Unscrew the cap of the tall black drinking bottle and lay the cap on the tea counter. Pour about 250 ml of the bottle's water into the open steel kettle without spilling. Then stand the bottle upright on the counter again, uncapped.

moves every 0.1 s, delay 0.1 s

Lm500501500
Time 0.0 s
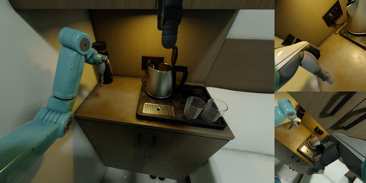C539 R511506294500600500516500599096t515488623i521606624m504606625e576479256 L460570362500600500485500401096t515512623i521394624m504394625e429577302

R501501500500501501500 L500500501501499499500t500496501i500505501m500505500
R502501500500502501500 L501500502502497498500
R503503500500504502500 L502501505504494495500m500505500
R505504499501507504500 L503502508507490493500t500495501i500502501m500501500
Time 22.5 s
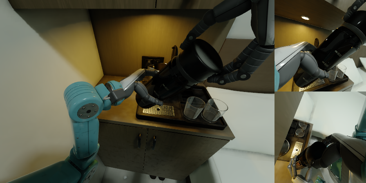C539 R532520299462582543576554463067t524506625i520590625m503588625e590486258 L519552315587549502483533407073t511496624i520409626m503408625e451605277

R500500499514469484500t492543490m502487498 L500497500495511505500
R501499499518462479500t488544490 L499497501494513507500
R501499499520457477500t482543490i503471497 L499498500493515508500
R500499499521455476500t480543490 L499498501493516508500
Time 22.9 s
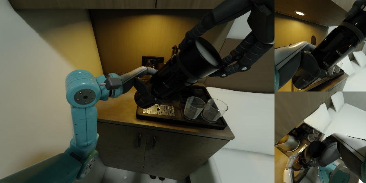C539 R532520299462582543592539508066t528507624i519590625m502586625e592487257 L519552315583554489470527408070t512495624i520410626m503409625e451602282

R501499499521456476500 L499498502493515508500
R501499498520457477500t497543490i499472497m501485498 L500498502493514508500
R501499498520458477500t504542491m501483498 L499497502494514508500
R501498498520458477500 L499498502494514508500
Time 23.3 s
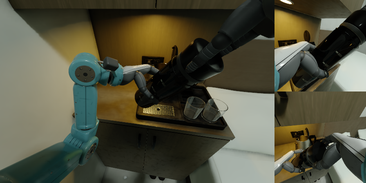C539 R532520299462582543567493574068t508507624i523590626m505591625e605493254 L519552314571561464447513416070t510495624i521410626m504409625e451593291

R501498498519457477500t507542491m500483497 L499498502494513507500
R502498499519457478500 L500498502493513507500
R502498498520457478500 L500498502493513507500
R501498498520457478500t505543491 L500499503494513508500
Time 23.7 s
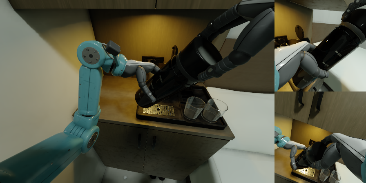C539 R532520299463583542514460591068t512507624i523590626m505590625e616504251 L519552314558563448433501426070t511495624i521410626m504409625e451588296

R501498498519458478500 L500499503494513508500
R501497499519458478500 L500499503494513508500
R501496499517461481500t505543491m500484498 L500499502494511507500
R501496499514468485500 L499499502495509506500
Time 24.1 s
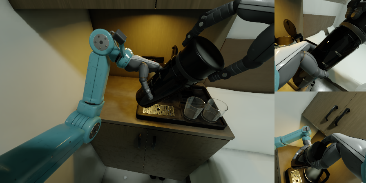C539 R532520299464583543449444565068t513507624i523590626m505590625e627520244 L519552313540563433420488441070t510495624i522410626m504409625e454580300

R501496499509479490500 L499499502497506504500
R501496498504490496500 L499500502
R500497498
hold
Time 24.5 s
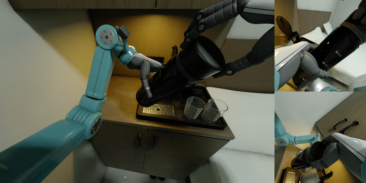C539 R533519299463582543428445542068t515506624i522590626m504589625e629525244 L518551313533562428416484448070t510495624i522410626m504409625e455576302

hold
Rt503531496i498480499m500489499
R500498499t501509500i499494500m500497500
R499499500t500499500i500501500m500501500
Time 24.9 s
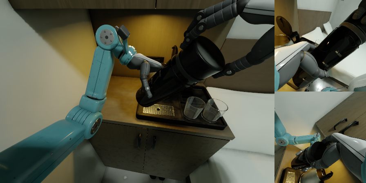C539 R532519299462582543428445542069t515506624i522590626m504589625e629525244 L518551313533562428416484448070t510495624i522410626m504409625e455576302

Rt500499500i501502500m500502500
R500499500t500499500i501502500m500502500
R500500499t500499500i500502500m500503500
R500501500499502501500t500494499i500506500m500506500
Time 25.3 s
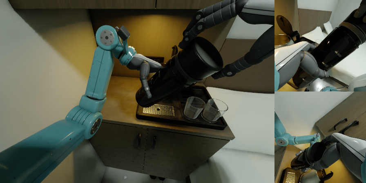C539 R532519299462582543428445542075t515503624i522593625m504592625e628525244 L518552314533562428417483447070t509494624i521410626m504409625e455576302

R499501500495509504500t500489500i499511500m500511500 L500498500501497499500
R499500499491518509500i499510499 L499498499503494497500
R499500499486530516500t500495500i499505500m500505500 L498498499505491495500
R500500499482540521500i499499500m500499500 L498498499506488494500
